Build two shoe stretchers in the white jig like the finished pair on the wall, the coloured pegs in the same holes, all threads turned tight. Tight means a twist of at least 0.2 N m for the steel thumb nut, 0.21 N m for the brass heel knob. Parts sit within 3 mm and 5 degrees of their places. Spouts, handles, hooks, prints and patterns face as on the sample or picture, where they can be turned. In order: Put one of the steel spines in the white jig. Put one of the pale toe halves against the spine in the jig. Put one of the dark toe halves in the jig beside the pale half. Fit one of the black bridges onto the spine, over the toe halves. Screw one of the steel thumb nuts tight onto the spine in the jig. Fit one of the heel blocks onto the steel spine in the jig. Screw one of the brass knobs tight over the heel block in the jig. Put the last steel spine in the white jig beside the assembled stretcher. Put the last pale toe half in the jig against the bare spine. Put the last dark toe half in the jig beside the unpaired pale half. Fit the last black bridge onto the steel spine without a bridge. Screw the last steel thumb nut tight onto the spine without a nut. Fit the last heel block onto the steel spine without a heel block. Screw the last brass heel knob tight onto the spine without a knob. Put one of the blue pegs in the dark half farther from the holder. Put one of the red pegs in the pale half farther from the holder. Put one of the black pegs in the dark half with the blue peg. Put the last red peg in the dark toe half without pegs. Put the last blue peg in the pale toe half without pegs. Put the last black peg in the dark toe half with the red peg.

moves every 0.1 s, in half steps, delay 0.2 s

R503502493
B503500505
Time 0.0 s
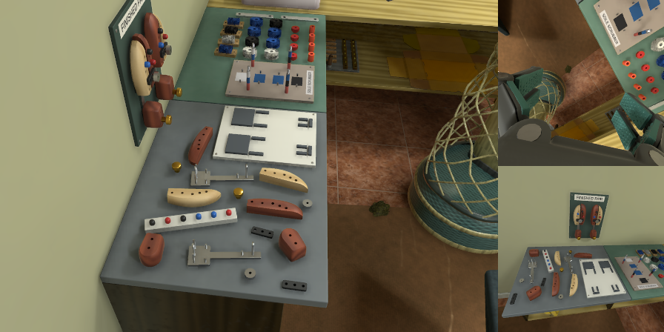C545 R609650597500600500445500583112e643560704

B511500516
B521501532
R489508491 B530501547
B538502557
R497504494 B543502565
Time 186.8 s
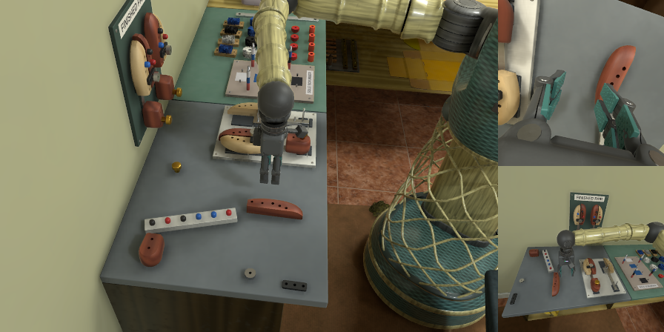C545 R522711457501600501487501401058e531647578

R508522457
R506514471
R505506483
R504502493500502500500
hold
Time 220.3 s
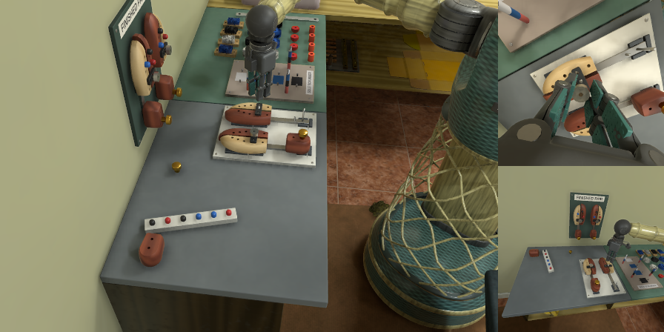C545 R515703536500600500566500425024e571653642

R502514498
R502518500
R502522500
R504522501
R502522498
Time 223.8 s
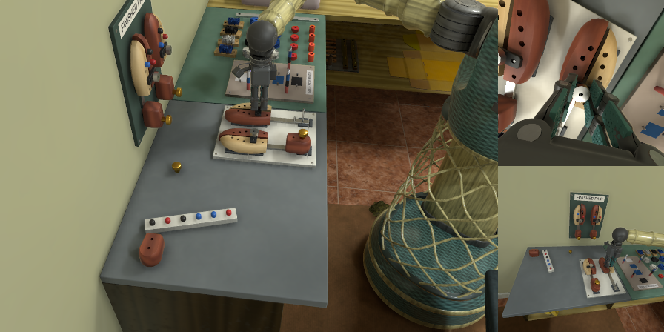C545 R515714537499600500518500598024e572654643

R502504498500604500500
R502504498502604500500
R502504498502604500500
R502504498500604500500
R502504498500590500500
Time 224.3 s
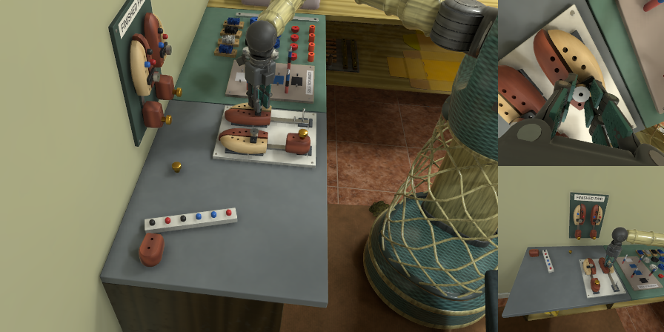C545 R515714536500600500591500541024e571654642

R502504498500570500500
R502504498500544500500
hold
R502504498500504500500
hold
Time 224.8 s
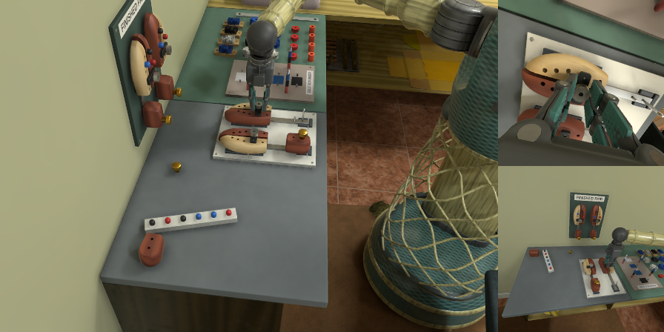C545 R515714537500600500599500488024e571655643

R502504498500500500511
hold
hold
hold
hold
R502500498500484500500
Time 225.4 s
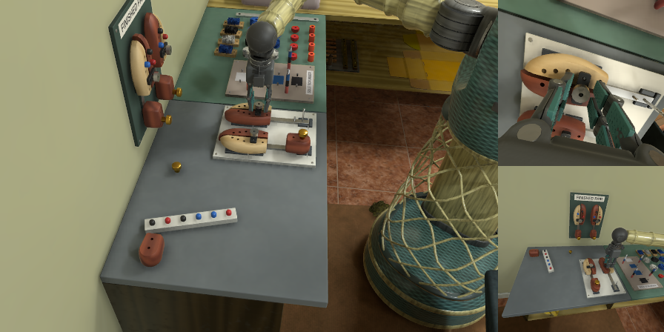C545 R515715536500600500599500488035e571655643

R502500498500458500500
R502500498500432500500
R502500500500412500500
R502500500500402500500e502494502
R502500500500400500500
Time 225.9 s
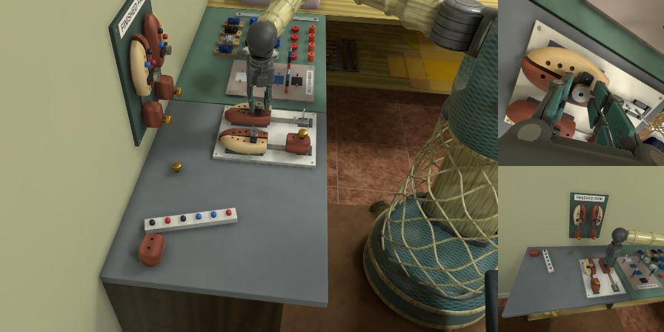C545 R515714536500600500597500525035e571655643

R502502498500400500500
R502500498500398500500
R502500500500398500500
R502500500500400500500
R502500498500400500500
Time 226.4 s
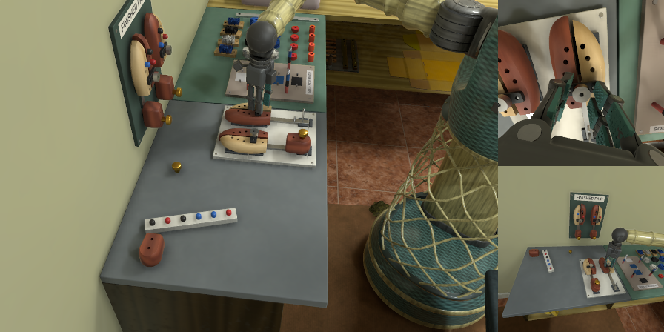C545 R515714536500600500544500590035e571654643

R502500498500398500500
R502500498500398500500
R502500500500400500500
R502500500500400500500
R502500500500398500500e502492502
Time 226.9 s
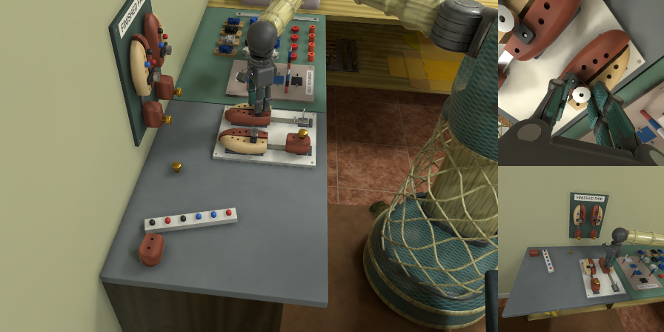C545 R515714536500600500444500583035e571654643

R502500498500400500500
R502500498500400500500
R500500498500400500500
R500500498500398500500
R502500498498400500500
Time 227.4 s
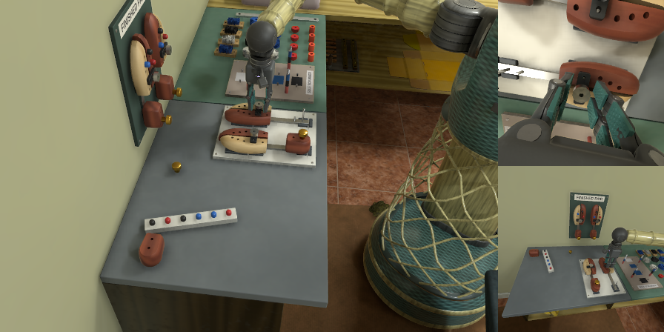C545 R515714536500600500401500513035e571653643

R502500500498400500500
R502500500500400500500
R502500500500398500500
R502502498500398500500
R502502498500400500500
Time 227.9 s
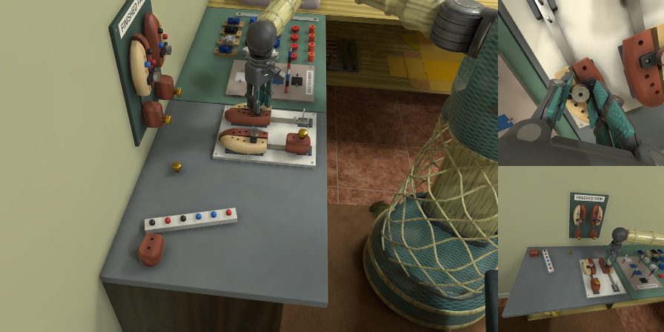C545 R515714536500600500440500420035e571654642

R502500498500400500500
R502498500500400500500
R502500500498398500500e505494505
R502500500498402500500
R502500498500418500500
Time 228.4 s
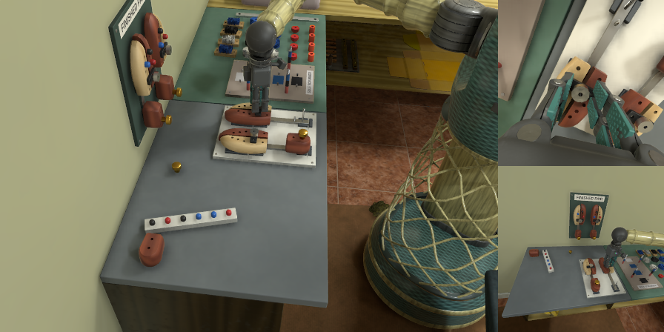C545 R515714536500600500520500402035e571654642

R502500498500440500465
R502500498500468500500
hold
hold
R502502498500504500500
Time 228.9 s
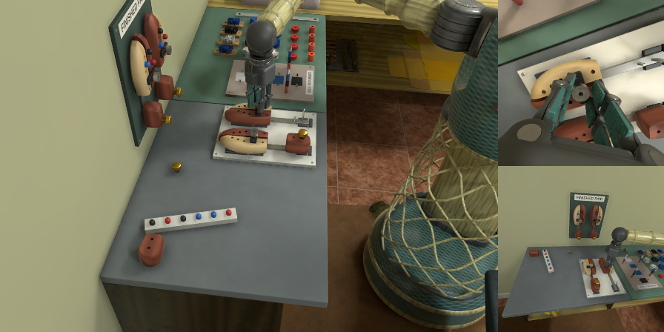C545 R515714536501600500576500435023e571653642

R502502498500526500500
R502504498500554500500
R502504498500578500500
R502504498502594500500
R502504498502600500500
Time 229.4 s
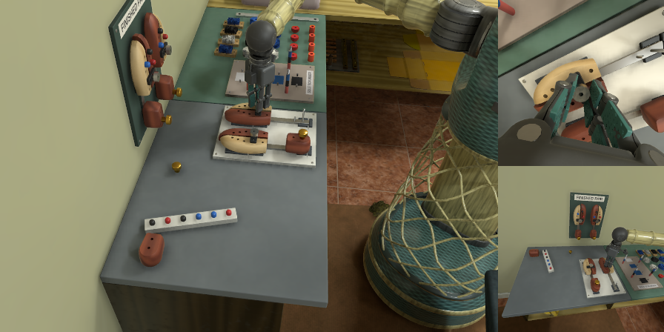C545 R515714536500600500555499417022e572654643

R502506498502602500500
R502506498500602500500
R502504498500602500500
R502504498500602500500
R502504498500602500500e502494502
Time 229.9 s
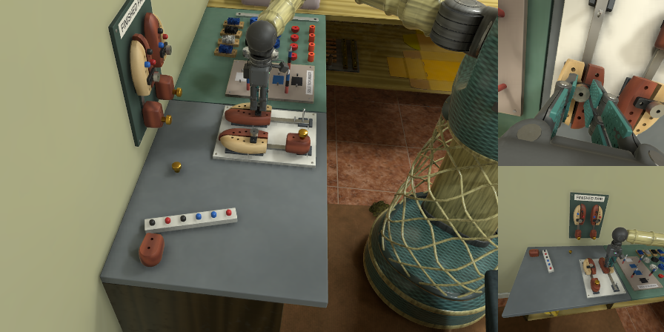C545 R515714537500600499466500406022e572654643

R502504498502602500500
R502504498502602500500
R502504498500602500500
R502504498500602500500
R502504498500602500500
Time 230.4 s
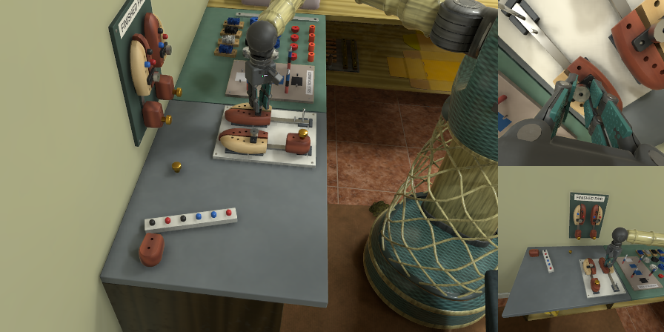C545 R515714536500600500404500473022e572654643

R502504498500602500500
R502504498500602500500
R502504498500602500500
R502504498500602500500
R500504498500602500500
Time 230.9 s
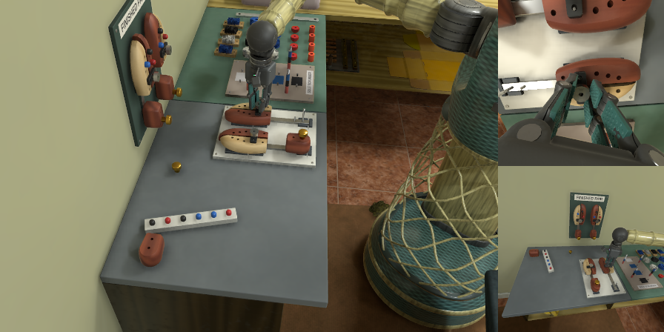C545 R515714537500600500423500563022e572654643

R500504498500604500500
R502504498500602500500e502492502
R502504498500602500500
R502504498500602500500
R502504498500602500500
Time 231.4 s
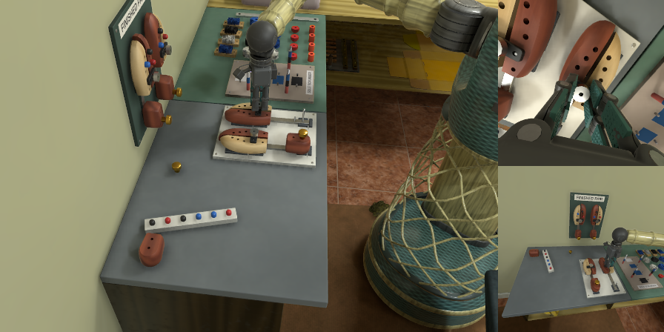C545 R515714536500600500506500600022e572653643

R502504498500602500500
R502504498500602500500
R502504498500602500500
R502504498500602500500
R502504498500592500500
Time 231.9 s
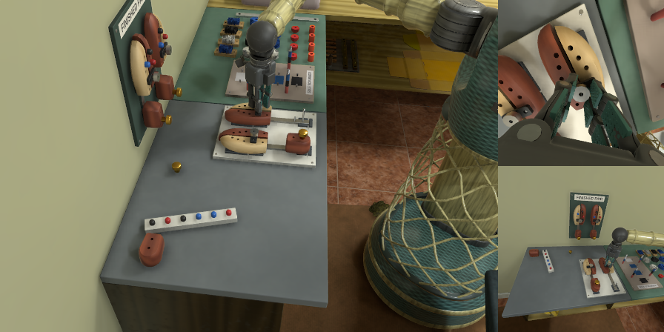C545 R515714536500600500585500552022e571654643

R502504498500574498500
R502504498500550498500
R502504498500524500500
hold
hold
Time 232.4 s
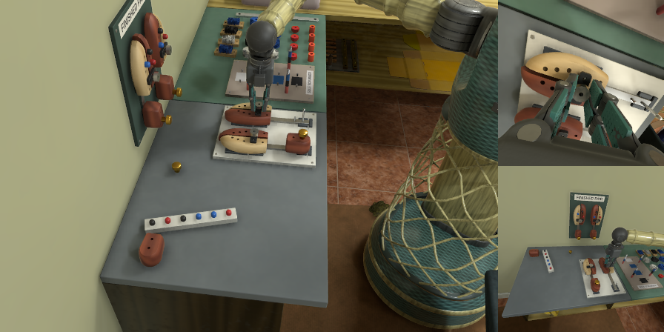C545 R515714536500600500600500490022e571654643

R502504498500500500512
hold
hold
hold
R502500500500496500500
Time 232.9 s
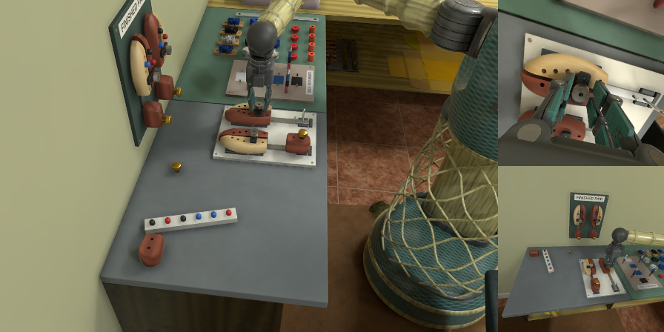C545 R515715536500600500599500487034e571654643

R502500500500476500500
R502500498500450500500
R502500498500424500500
R502500498500408500500
R502500500500402500500
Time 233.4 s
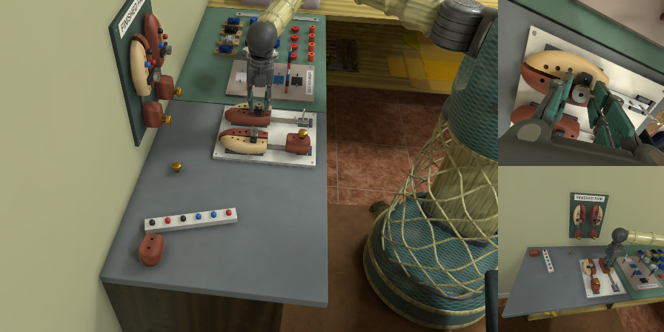C545 R515715536500600500599500514034e571655642

R500500500500400500500e502494502
R500500500500400500500
R502502498500398500500
R502500498500398500500
R502500498500398500500
